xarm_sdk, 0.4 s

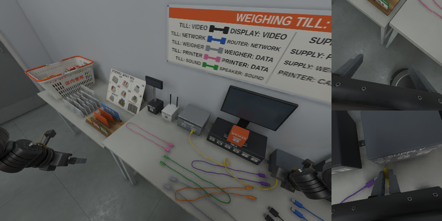R 372 -535 43, 42 -28 -87, -56 -83 -1, 10. L 414 423 137, 41 -7 -91, -17 -98 0, 110. Base. Head 0 42. Camera 134 0 685, 74 0 -67, 0 -100 0
right.set_servo_cartesian([371.9, -535.3, 43.0, -179.7, -30.1, -34.4])
right.set_gripper_position(80)
left.set_servo_cartesian([414.2, 423.4, 137.5, 179.9, -24.9, -9.9])
left.set_gripper_position(850)
base.move(0.0, 0.0, 0.0)
head.move(0.0, 42.2)

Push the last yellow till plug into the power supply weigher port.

right.set_servo_cartesian([381.9, -541.7, 43.6, -179.7, -30.2, -34.4])
right.set_gripper_position(2)
left.set_servo_cartesian([414.2, 423.5, 137.4, 179.9, -24.9, -9.9])
